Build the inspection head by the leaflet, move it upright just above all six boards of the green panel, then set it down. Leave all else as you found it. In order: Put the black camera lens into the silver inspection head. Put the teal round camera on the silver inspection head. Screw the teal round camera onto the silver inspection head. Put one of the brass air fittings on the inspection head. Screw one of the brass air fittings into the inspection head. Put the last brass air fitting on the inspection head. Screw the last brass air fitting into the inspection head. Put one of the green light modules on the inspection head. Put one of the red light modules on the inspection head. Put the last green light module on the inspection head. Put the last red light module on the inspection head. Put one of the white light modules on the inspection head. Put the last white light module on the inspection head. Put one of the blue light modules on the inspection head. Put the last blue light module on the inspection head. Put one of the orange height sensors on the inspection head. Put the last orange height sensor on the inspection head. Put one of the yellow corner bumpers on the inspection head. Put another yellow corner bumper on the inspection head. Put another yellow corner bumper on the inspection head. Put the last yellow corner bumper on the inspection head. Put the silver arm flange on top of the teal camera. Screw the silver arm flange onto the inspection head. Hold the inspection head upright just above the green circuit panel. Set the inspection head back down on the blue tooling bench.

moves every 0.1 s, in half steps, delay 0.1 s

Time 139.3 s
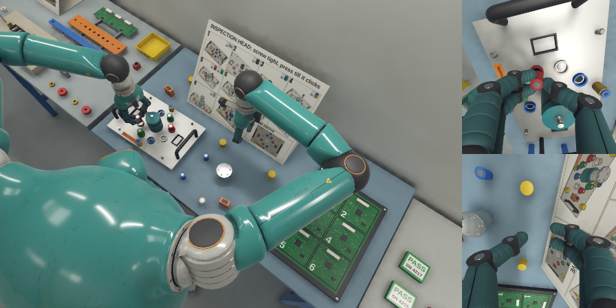C564 R512698364500600500543500590030t500476645i512523647m488523647e562642310 L425708386499600502575499566006t500512644i512488645m488489646e354630381

L500506502493500503500
L500512502489500506500
L500514502
L500510500
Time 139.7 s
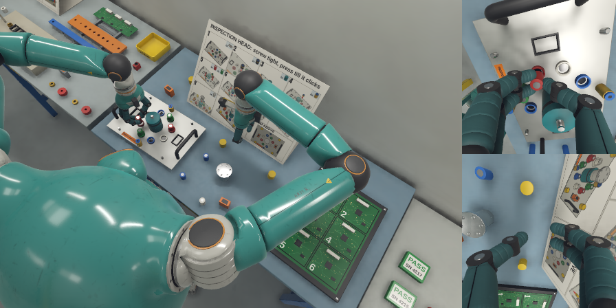C564 R512698364500600500543500590030t500476645i512523647m488523647e562642310 L425709386497600497575504566006t500512644i512488645m488489646e355631381

L500510500
L500510500
L500514500
L500518500
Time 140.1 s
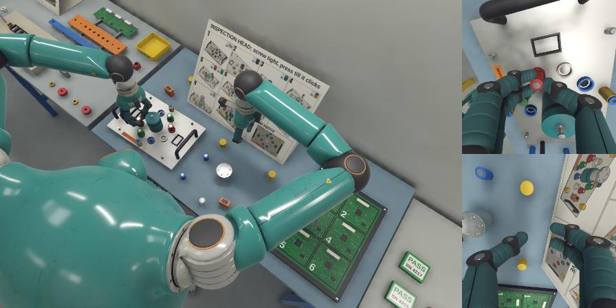C564 R512698364500600500543500590030t500476645i512523647m488523647e562642310 L425711386497600497575505565006t500512644i512488645m488489646e355632381

L498524500498500500500
L498526500
L498522500
L498518500
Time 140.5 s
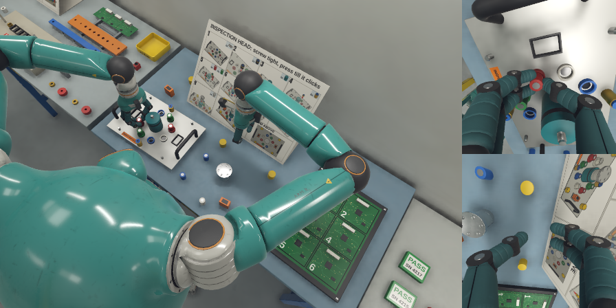C564 R512698364500600500543500590030t500476645i512523647m488523647e562642310 L425713386497600496575505565005t500511643i512488645m488489646e356634381

hold
hold
R526500488500496500500i500499500m500499500 L500508500t500487494i500511496m500511495
R554502471500490500500 L500502500t500496499i500504499m500504499
R583504453500482500500 L500500500t500501500i500499500m500499500
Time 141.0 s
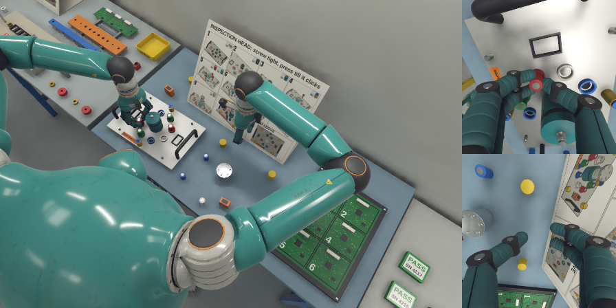C564 R513699363500600500542500591030t500476645i512523647m488523647e564642308 L425713386497600496575505565005t500511643i512488645m488489646e356634382

R599506444500476500500 L500500500t500502500i500498500m500498500
R608508439500472500500 L500498500t500503500i500497500m500497500
R611510444500468500500m500501500 L500490500t500500499i500501500m500501500
R614510450500464500500 L494472497t500504500i500496500m500496500
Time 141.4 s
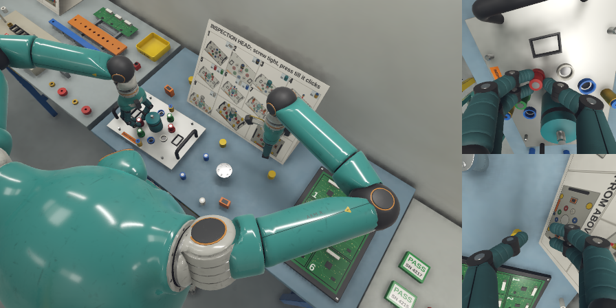C564 R534700352500600500526500597029t500476645i512522647m488522647e571637287 L425713386497600496575505565011t500514644i512485645m488486646e356634382

R616510459500464500500 L483456493502500498500t500508501i500492501m500492500
R619510467500462498500 L458446483505500497500t500509502i500493501e449458479
R621510478498462498500 L436446473505500497500e427454465
R621510490498462500500 L438460473503500496500
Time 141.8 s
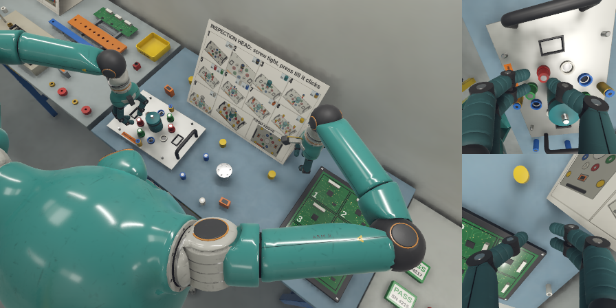C564 R559702343500600501499499600029t500476645i512522647m488523647e573630270 L421704384498600498576503565024t500521645i512479646m488480646e349628379

R623508503500462500500 L454478482i500499500
R622512512500464498500 L477494490t500501500
R620512522500468498500e501526543
R615512526498472498500 L500500500
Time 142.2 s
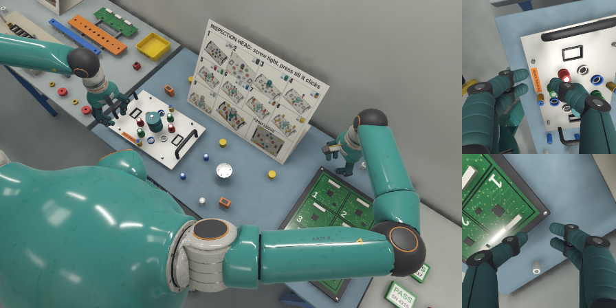C564 R586704343499600501472499596029t500476645i512522647m488523647e573632271 L411698380500600499576500566029t500524645i512478646m488477646e338623373

R609514525498478498500
R584522520500486498500
R555526513500492498500
R527518509
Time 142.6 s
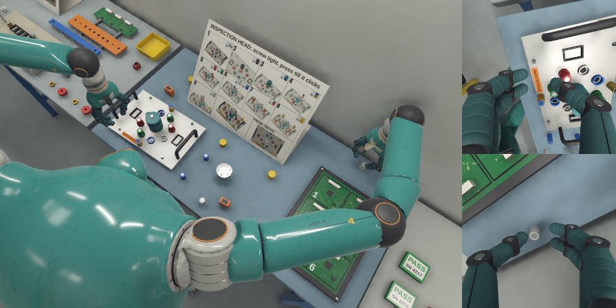C564 R609707348499600500457499590029t500476645i512522647m488523647e572640284 L411698380500600499576501565029t500524645i512477646m488477646e338623373

hold
hold
hold
R497504493
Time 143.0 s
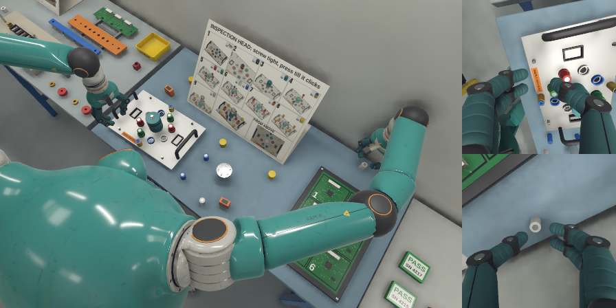C564 R613710349500600500455500589029t500476645i512522647m488523647e571642288 L411698380500600499576501566029t500524645i512477646m488477646e338623373

R496506487498500498500
R498510488
R499514494 L500500500502500500500
R500518498
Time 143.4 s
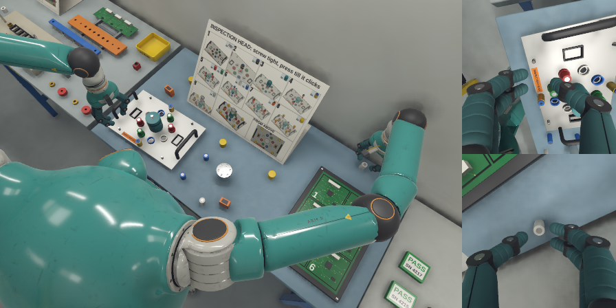C564 R612711347501600500455501589029t500476645i512522647m488523647e572642285 L411698380500600499576501566029t500524645i512477646m488477646e338623373

R500522500t500503500i500495500m500496500
R498520500t500504500m500495500
R500512498t500504500i500495500m500495500
R500506500t500504500i500495500m500495500
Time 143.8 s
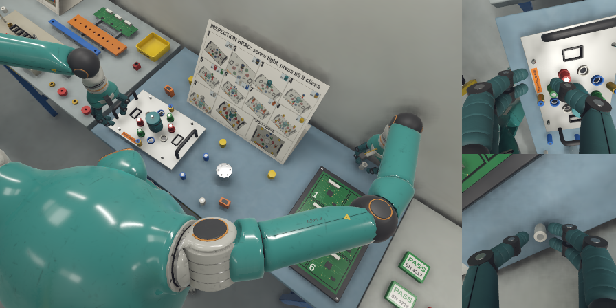C564 R612715347501600500455501589024t500478645i512519647m488520647e572644285 L411698380500600500576500566029t500524645i512477646m488477646e338623373

Rt500504500i500495500m500495500
Rt500504500i500494500m500495500
Rt500504500i500494500m500495500
Rt500504500i500494500m500495500
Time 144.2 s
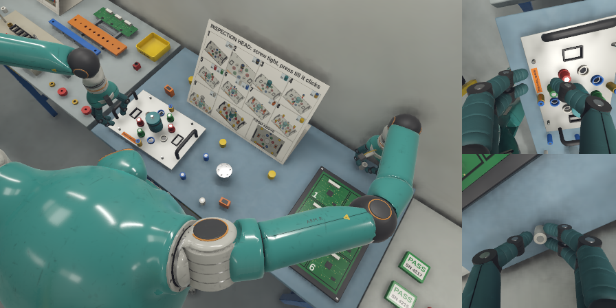C564 R612716347501600500455501589014t500483645i512513647m488514647e572644285 L411698380500600500576500566029t500524645i512477646m488477646e338623373

Rt500499500i500497500m500494500
R500496500t500507497i500494497m500494497
R498472500500496500500t500515493i500489494m500490495
R490444500500492500500t500522489i500485492m500486492
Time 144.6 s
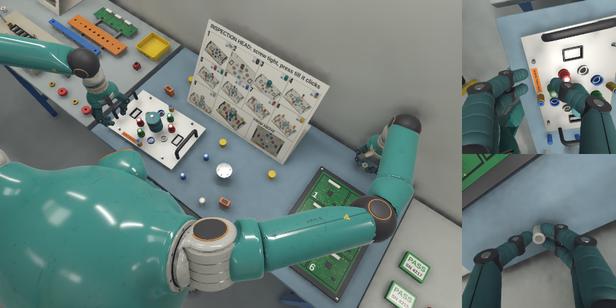C564 R612716347501600500455501589010t500484645i512510647m488511647e572644285 L411698380500600500576500566029t500524645i512477646m488477646e338623373

R463424502500488500500m500486493
R433418503500484500500t500519491i500487494m500485493
R406436504500478500500e504452462
R389460508500476502500e501462470
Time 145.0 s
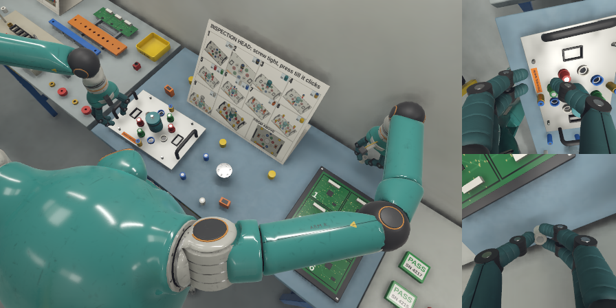C564 R604701347501600500448501585006t500487644i512508646m488511646e573636279 L411698380500600500576500566029t500524645i512477646m488477646e338623373

R381482508500474502500
R377490510500472502500
R376496512498472502500
R378496514498470502500
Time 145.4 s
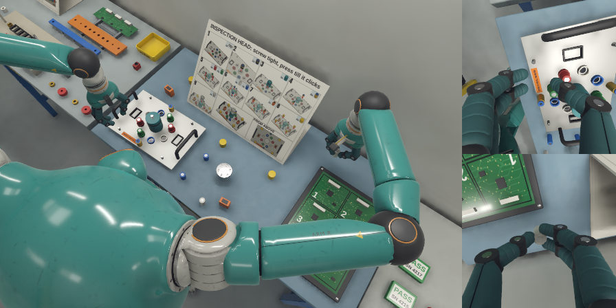C564 R579695348502600500432501573006t500487644i512508646m488511646e573630274 L411698380500600500576500566029t500524645i512477646m488477646e338623373

R378496516499468504500
R378498516499466504500
R379498518498466502500e496514550
R379498520498466502500
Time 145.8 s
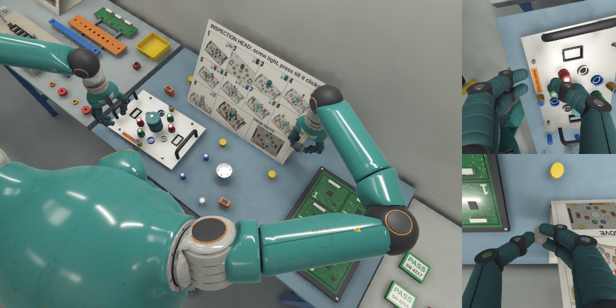C564 R552694351501600500416501555006t500487644i512508646m488511646e572632280 L411698380500600500576500566029t500524645i512477646m488477646e338623373

R379498522500466502500
R379498522500466502500
R379498520500466502500
R379498520500466502500
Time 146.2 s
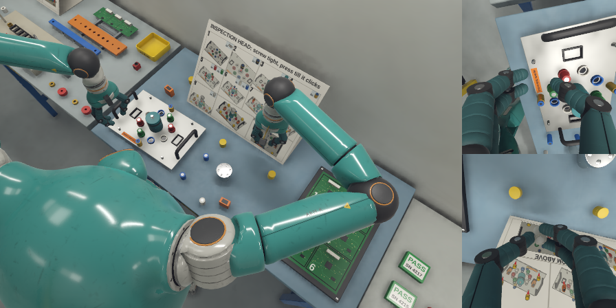C564 R526693355501600499405501531006t500487644i512508646m488511646e569637295 L411698380500600500576500566029t500524645i512477646m488477646e338623373

R381498522500466500500
R381498522498466500500e441512596
R381498520498468502500e434506592
R379498520500470502500
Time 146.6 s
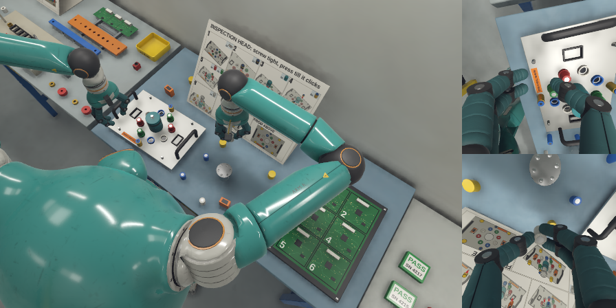C564 R499693360501600499400501506006t500487644i512508646m488511646e558641316 L411698380500600500576500566029t500524645i512477646m488477646e338623373

R379502520500472502500
R381504522500474502500
R381512522502474502500 L500500500
R383522521502476500500
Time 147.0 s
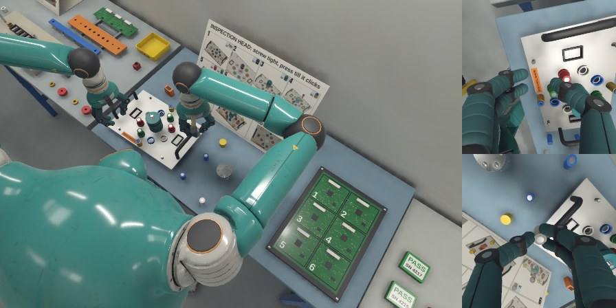C564 R473693364500600498401500484006t500487644i512508646m488511646e540643335 L411698380500600500576500566029t500524645i512477646m488477646e338623373

R391538518500480500500
R406552517500484502500
R439558510502488502500
R471552505
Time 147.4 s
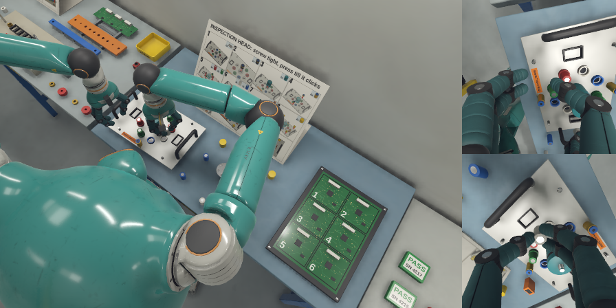C564 R449701368501600498405500469006t500487644i512508646m488511646e519648345 L411698380500600500576500566029t500524645i512477646m488477646e338623373

R492532501
hold
hold
hold
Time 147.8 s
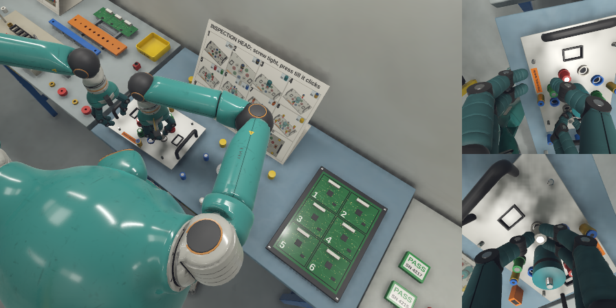C564 R445708369500600498406499466006t500487644i512508646m488511646e516652346 L411698380500600500576500565029t500524645i512477646m488477646e338623373

R504504503501500504500
R507508505500500510500
R506510503501500508500
R502508500
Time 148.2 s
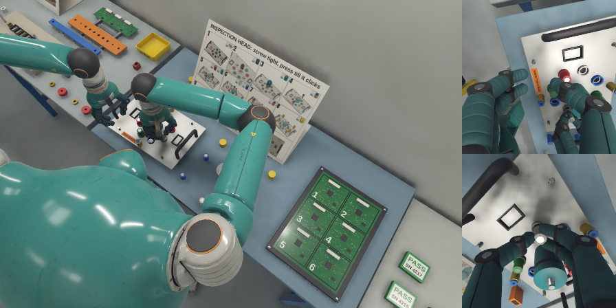C564 R446709369496600499406496467006t500487644i512508646m488511646e518653345 L411698380500600500576500566029t500524645i512477646m488477646e338623373

R500510500
R500510500
R500514500
R500518500
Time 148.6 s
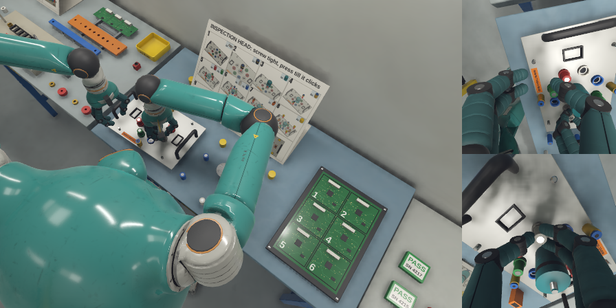C564 R446710369495600499406495466006t500487644i512508646m488511646e519654344 L411698380500600500576500566029t500524645i512477646m488477646e338623373

R500524500
R500526500
R500522500
Ri500486494
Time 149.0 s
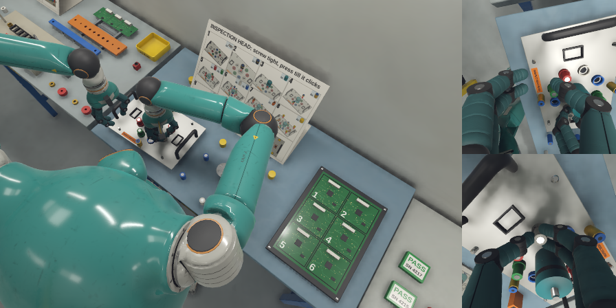C564 R446712369495600499406495466005t500487644i512508645m488511646e519655344 L411698380500600500576500566029t500524645i512477646m488477646e338623373

hold
hold
R500510500t500509496i500493497m500492497
R500502500t500501500i500499500m500499500
R500500500t500499500i500501500m500501500
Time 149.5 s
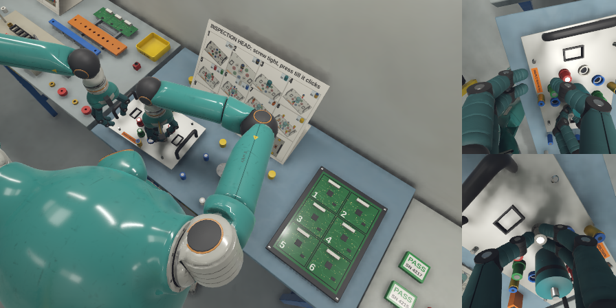C564 R446712369495600499406495466006t500486644i512508645m488511646e519655344 L411698380500600500576500566029t500524645i512477646m488477646e338623373

R500500502t500498500i500503500m500502500
R500498502t500497500i500504500m500503500
R500490500t500501500i500500499m500499500
R502468500t500493500i500512500m500509500
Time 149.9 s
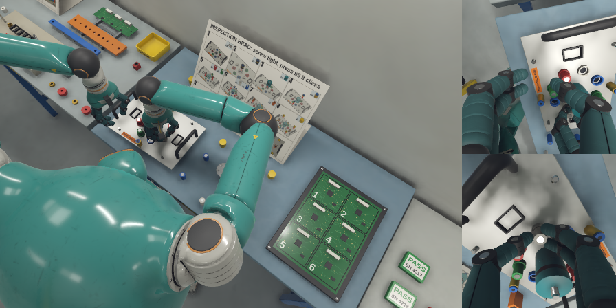C564 R446712369495600499406495466012t500483644i512511646m488514646e519655344 L411698380500600500576500566029t500524645i512477646m488477646e338623373

R510448500t500494501i500514501m500510500 L503500496t500499500
R539436496t500494501i500512501 L516496480
R572436496500500498500t500497501i500504501m500504501 L531492461
R596454494e577464466 L551494438
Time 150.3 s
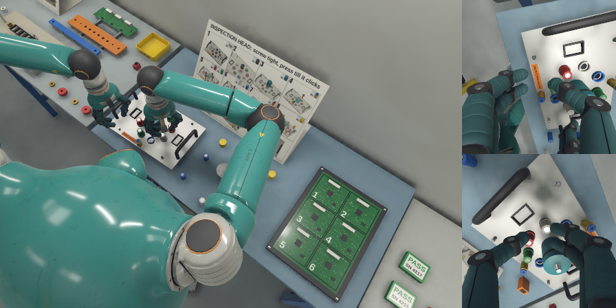C564 R452700369495600500406496466029t500478645i512524646m488523646e523650344 L413697377500600500576500565029t500523645i512477646m488477646e339623374

R609472494500500498500 L566500420
R615486493499500496500t500499500m500499500 L575500417t500501500
R617494491 L580500422e610502533
R617498493499500496500 L587500430e622500525
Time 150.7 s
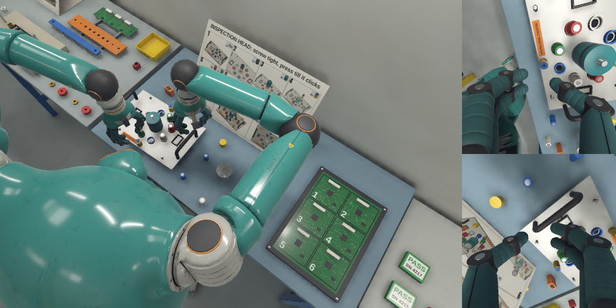C564 R476694368498600500406498466030t500476645i512523647m488523647e540644334 L428697360500600500576500565029t500523645i512477646m488477646e355624380

R617502493 L594500437e627504515
R613504493 L600500446e627506505
R605508493500500498500 L603504455e623508494
R580516495 L600516462
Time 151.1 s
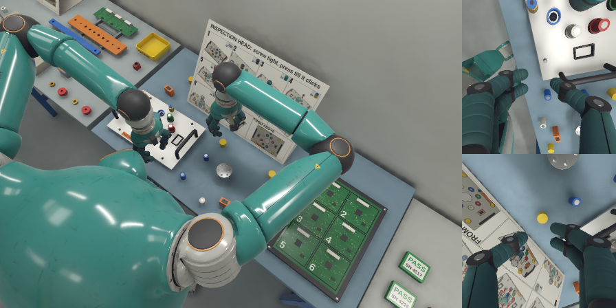C564 R501695366499600500406499466030t500476645i512523647m488523647e556642319 L449697347500600500576500566029t500524645i512477646m488477646e382624384

R553520497500500498500 L590528469
R525516498 L560538480
L530540491
L511526498
